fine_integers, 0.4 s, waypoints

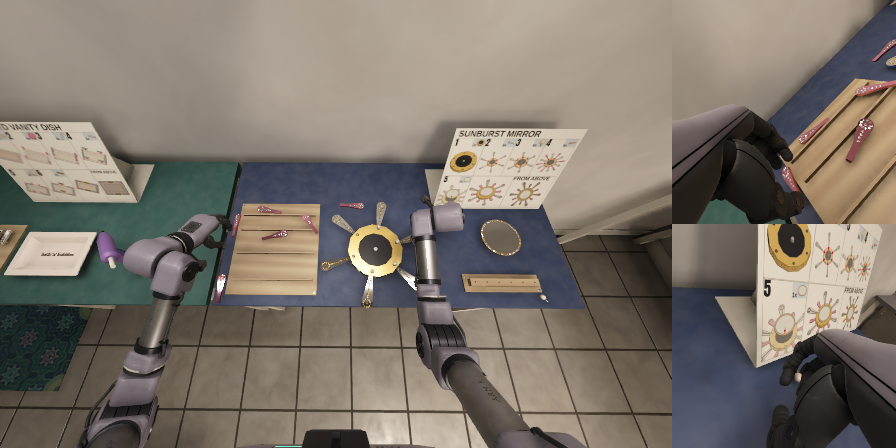R 574 -361 53, 12 10 -99, 55 -83 -2, 11, tips 16 28 109, 22 65 110, 5 44 74, -11 40 66, -27 38 60. L 472 351 134, 14 -3 -99, -96 26 -14, 34, tips 15 -22 125, 23 -72 125, 5 -71 125, -11 -40 66, -27 -38 59. Base. Head 0 66. Camera 220 0 786, 41 0 -91, 0 -100 0
57369,-36051,5334,-29427,-8827,-2191,1111,1577,2804,10870,2250,6472,10959,500,4359,7434,-1129,4005,6634,-2702,3754,5988,47165,35081,13444,-18528,24188,-1718,3447,1500,-2217,12465,2271,-7180,12548,500,-7148,12519,-1127,-3966,6576,-2707,-3768,5900,0,0,0,9,11501

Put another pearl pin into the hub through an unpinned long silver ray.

57741,-40083,5070,-30288,385,-5301,1076,1580,2797,10871,2235,6486,10965,500,4367,7473,-1131,4004,6643,-2735,3768,5952,47157,35086,13446,-18529,24190,-1711,3453,1510,-2167,12467,2305,-7182,12547,500,-7154,12515,-1135,-3965,6585,-2744,-3803,5844,0,0,0,5,11501
